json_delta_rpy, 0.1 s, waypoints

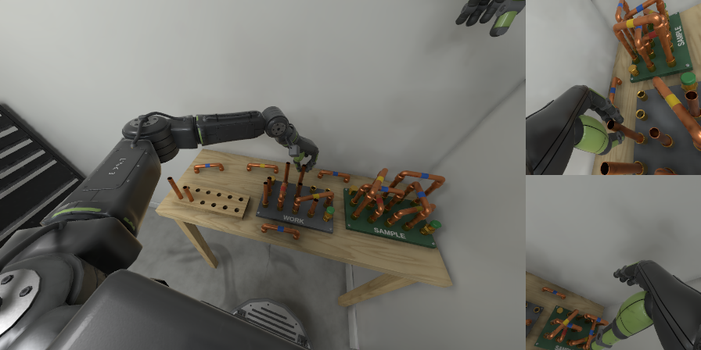R 551 -182 522, 0 0 -100, 100 -4 0, 96, tips 15 -12 123, 21 106 124, 4 106 125, -13 107 122, -28 104 102. L 560 30 119, 2 -4 -100, -57 82 -5, 10, tips 15 -34 125, 25 -57 126, 6 -59 126, -10 -43 56, -22 -42 51. Base. Camera 100 25 560, 64 22 -74, 32 -95 0

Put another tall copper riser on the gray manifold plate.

{"right": {"position": {"x": 0.3, "y": -0.5, "z": -0.2}, "rotation": {"roll": -0.1, "pitch": 0.0, "yaw": 0.0}}, "left": {"position": {"x": -1.0, "y": 1.0, "z": 15.9}, "grip": 0.23, "thumb": {"thumb_x": 0.0, "thumb_y": 8.0, "thumb_z": -0.5}, "index": {"index_x": 0.0, "index_y": -10.0, "index_z": -0.5}, "middle": {"middle_x": 0.0, "middle_y": -8.6, "middle_z": -0.5}, "ring": {"ring_x": -0.1, "ring_y": 0.9, "ring_z": 2.0}, "little": {"little_x": 1.1, "little_y": 1.8, "little_z": 1.6}}, "base": {"forward": 0.0, "left": -0.1, "turn_left": 0.0}}
